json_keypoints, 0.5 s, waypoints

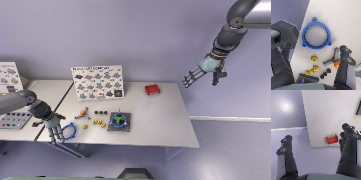R 528 -325 397, 0 0 -100, 0 100 0, 126, tips 0 -75 145, 23 74 147, 0 74 147, -23 74 147. L 403 502 82, -2 0 -100, 94 35 -2, 126, tips 0 76 145, 23 -102 129, 0 -74 147, -23 -102 130. Base. Camera 135 3 752, 68 2 -73, 2 -100 0
{"right": {"points": [528.4, -324.6, 516.6, 528.0, -397.9, 396.7, 528.2, -251.8, 396.5], "thumb": [0.0, -75.3, 145.1], "index": [23.0, 73.7, 146.7], "middle": [0.0, 73.7, 146.7], "ring": [-23.0, 73.7, 146.7]}, "left": {"points": [404.7, 501.9, 202.3, 471.0, 527.5, 81.1, 334.3, 476.0, 83.5], "thumb": [0.0, 75.7, 144.6], "index": [23.0, -102.3, 129.5], "middle": [0.0, -74.1, 146.6], "ring": [-23.0, -102.2, 129.6]}, "base": [0.0, 0.0, 0.000]}

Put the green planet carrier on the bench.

{"right": {"points": [528.3, -324.4, 516.7, 528.0, -397.6, 396.8, 528.2, -251.5, 396.6], "index": [23.0, 73.6, 146.8], "middle": [0.0, 73.6, 146.8]}, "left": {"points": [413.4, 452.3, 212.5, 471.2, 470.6, 91.5, 351.6, 433.5, 93.5], "thumb": [0.0, 60.2, 145.0], "index": [23.0, -103.0, 129.1], "middle": [0.0, -59.7, 146.9], "ring": [-23.0, -102.6, 129.3]}, "base": [-0.1, 0.1, 0.000]}
